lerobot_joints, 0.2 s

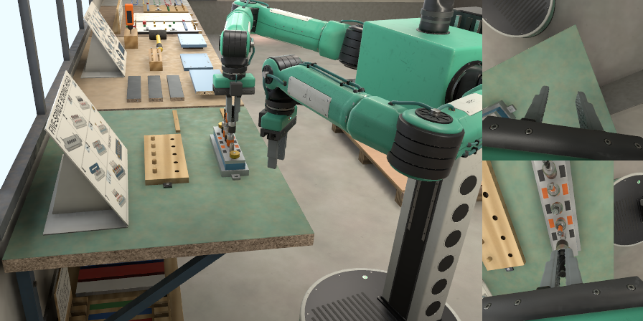R joints 101 58 -97 122 -84 89 -13, 485 -257 160, 0 -1 -100, -97 24 0, 9. L joints 94 25 -87 109 94 -93 -145, 502 36 167, 0 0 -100, 76 65 1, 42. Torso joints 621. Base. Camera 1015 911 675, -39 -80 -46, -91 42 4
{"right_j1.pos": 101.2, "right_j2.pos": 57.6, "right_j3.pos": -96.9, "right_j4.pos": 121.5, "right_j5.pos": -84.1, "right_j6.pos": 89.2, "right_j7.pos": -12.8, "right_grip.pos": 8, "left_j1.pos": 94.0, "left_j2.pos": 25.1, "left_j3.pos": -87.5, "left_j4.pos": 109.1, "left_j5.pos": 94.4, "left_j6.pos": -92.9, "left_j7.pos": -145.3, "left_grip.pos": 38, "t1.pos": 620.7, "forward.pos": 0.0, "left.pos": 0.0, "turn_left.pos": 0.0}

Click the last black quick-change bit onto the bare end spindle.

{"right_j1.pos": 100.2, "right_j2.pos": 57.6, "right_j3.pos": -97.2, "right_j4.pos": 121.7, "right_j5.pos": -85.0, "right_j6.pos": 88.5, "right_j7.pos": -12.6, "right_grip.pos": 0, "left_j1.pos": 94.0, "left_j2.pos": 25.1, "left_j3.pos": -87.5, "left_j4.pos": 109.1, "left_j5.pos": 94.4, "left_j6.pos": -93.0, "left_j7.pos": -145.3, "left_grip.pos": 38, "t1.pos": 620.8, "forward.pos": -0.3, "left.pos": 0.0, "turn_left.pos": 0.0}
